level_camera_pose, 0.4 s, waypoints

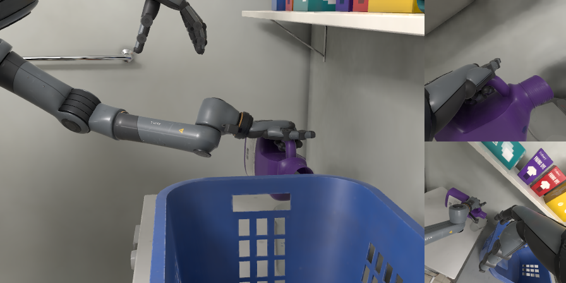R -85 71 979, 0 100 0, 100 0 8, 96, tips 17 -13 122, 29 106 124, 6 107 125, -18 107 121. L 196 343 1107, 54 83 -12, -83 51 -23, 0, tips 68 -95 78, 24 -36 69, 6 -35 60, -13 -38 63. Camera 1428, 0 26 97, 100 1 0
R479518495500600500600500508096t500500500i500500500m500500500r500500500 L549586527554583488417551477000t500500500i500500500m500500500r500500500

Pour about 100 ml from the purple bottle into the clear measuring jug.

R478517495500600500600500508096 L549586526555584498418553480000t499499501i500500495m500497496r500497495
